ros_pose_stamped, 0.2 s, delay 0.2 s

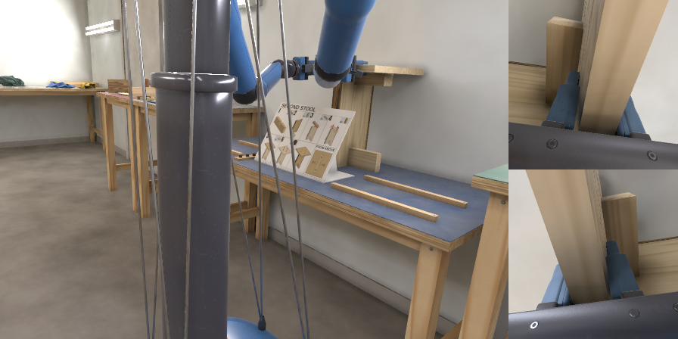R 778 171 1125, 99 -11 5, 5 -1 -100, 30. L 798 409 1126, 99 -11 8, -8 1 100, 31. Base. Camera -528 -606 1089, 67 70 -26, 73 -68 4
right_pose: {position: {x: 0.7784, y: 0.1713, z: 1.1250}, orientation: {x: -0.460, y: 0.514, z: -0.539, w: 0.483}}
right_gripper: {position: 0.0303}
left_pose: {position: {x: 0.7979, y: 0.4090, z: 1.1256}, orientation: {x: 0.506, y: 0.453, z: 0.488, w: 0.548}}
left_gripper: {position: 0.0315}
base: {forward: 0.0000, left: 0.0000, turn_left: 0.000}

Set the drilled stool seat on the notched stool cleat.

right_pose: {position: {x: 0.7749, y: 0.1684, z: 1.1289}, orientation: {x: -0.451, y: 0.501, z: -0.547, w: 0.496}}
right_gripper: {position: 0.0673}
left_pose: {position: {x: 0.7943, y: 0.4082, z: 1.1279}, orientation: {x: 0.504, y: 0.451, z: 0.490, w: 0.550}}
left_gripper: {position: 0.0675}
base: {forward: 0.0002, left: 0.0000, turn_left: -0.001}
